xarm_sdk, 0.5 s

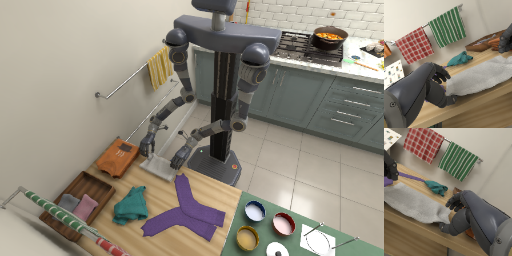R 447 -271 822, 53 29 -79, 81 8 58, 47, tips 15 16 124, 21 78 126, 4 78 125, -12 78 122, -28 80 109. L 429 -77 823, 58 -19 -79, -82 -8 -57, 47, tips 15 -16 125, 21 -78 125, 4 -78 125, -13 -78 122, -28 -80 109. Base. Camera 892 408 1899, -54 -38 -75, -52 85 -6
right.set_servo_cartesian([447.3, -271.2, 822.2, 144.0, -11.1, 103.7])
right.set_gripper_position(414)
right.move_thumb(15.1, 16.0, 124.5)
right.move_index(20.8, 77.9, 125.6)
right.move_middle(3.8, 77.7, 125.4)
right.move_ring(-12.5, 78.2, 121.6)
right.move_little(-27.7, 80.4, 109.4)
left.set_servo_cartesian([429.0, -77.1, 822.7, -144.1, -11.6, -92.7])
left.set_gripper_position(418)
left.move_thumb(14.8, -15.5, 124.7)
left.move_index(21.1, -77.7, 125.5)
left.move_middle(4.3, -77.8, 125.4)
left.move_ring(-12.7, -78.2, 121.8)
left.move_little(-27.7, -80.3, 109.0)
base.move(0.0, 0.0, 0.0)

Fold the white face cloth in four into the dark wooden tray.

right.set_servo_cartesian([446.0, -270.8, 832.3, 145.0, -11.4, 103.5])
right.set_gripper_position(415)
right.move_thumb(15.0, 15.3, 124.3)
right.move_index(20.6, 77.5, 125.6)
right.move_middle(3.8, 77.8, 125.4)
right.move_ring(-12.6, 78.1, 121.7)
right.move_little(-27.3, 79.7, 109.5)
left.set_servo_cartesian([428.1, -77.4, 832.3, -145.2, -11.6, -92.5])
left.set_gripper_position(417)
left.move_thumb(14.8, -14.8, 124.5)
left.move_index(21.1, -78.0, 125.3)
left.move_middle(4.3, -77.9, 125.3)
left.move_ring(-12.3, -77.6, 121.2)
left.move_little(-28.3, -79.7, 109.5)
